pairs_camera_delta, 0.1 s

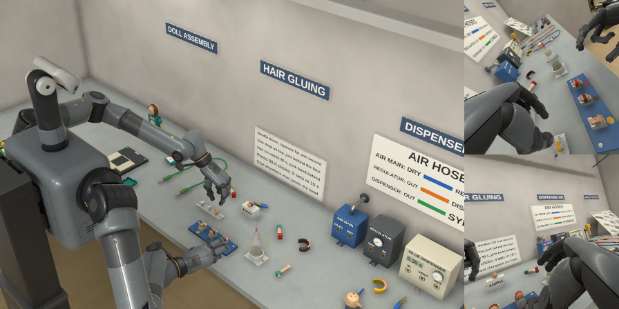R -63 293 1768, 38 -12 92, 88 -27 -39, 57, tips 16 10 124, 27 84 125, 6 84 125, -13 40 66. L -52 156 1930, 1 82 57, -88 -26 40, 11, tips 16 -27 124, 25 -66 125, 6 -44 75, -13 -40 67. Camera 1334, -1 -82 -58

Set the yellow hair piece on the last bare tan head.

R: position x=+0 y=+0 z=+0 grip=-1 thumb thumb_x=+0 thumb_y=+0 thumb_z=+0 index index_x=+0 index_y=+0 index_z=+0 middle middle_x=+0 middle_y=+0 middle_z=+0 ring ring_x=+0 ring_y=+0 ring_z=-1 | L: position x=-2 y=+0 z=+25 rotation rx=+0.0 ry=-0.2 rz=+0.6 thumb thumb_x=+0 thumb_y=+0 thumb_z=+0 index index_x=+0 index_y=+0 index_z=+0 middle middle_x=+0 middle_y=+0 middle_z=+0 ring ring_x=+0 ring_y=+0 ring_z=+0
